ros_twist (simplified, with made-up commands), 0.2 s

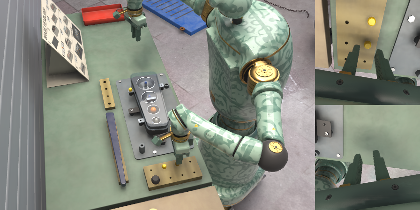R 452 -277 173, 0 0 -100, 37 -93 0, 22. L 429 343 71, 1 0 -100, -7 -100 0, 30. Base. Camera 678 1020 1083, -17 -67 -72, -97 24 0

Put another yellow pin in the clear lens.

right_twist: {linear: {x: 0.000, y: 0.000, z: 0.000}, angular: {x: 0.00, y: 0.00, z: 0.00}}
right_gripper: {position: 0.022}
left_twist: {linear: {x: -0.004, y: -0.002, z: -0.113}, angular: {x: 0.01, y: 0.04, z: 0.00}}
left_gripper: {position: 0.030}
cmd_vel: {linear: {x: 0.000, y: 0.000}, angular: {z: 0.00}}
